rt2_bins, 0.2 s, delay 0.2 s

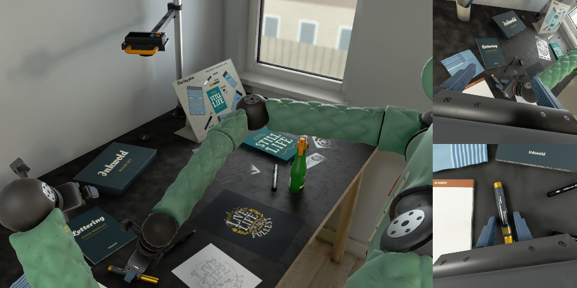R 744 332 19, 45 9 -89, 20 -98 0, 34. L 772 468 345, 41 -67 -62, -68 -68 28, 110. Base. Camera 174 901 882, 41 -76 -50, -88 -48 1

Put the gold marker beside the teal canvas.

0 128 128 128 128 128 128 175 128 128 128 128 128 128 0 128 128 128
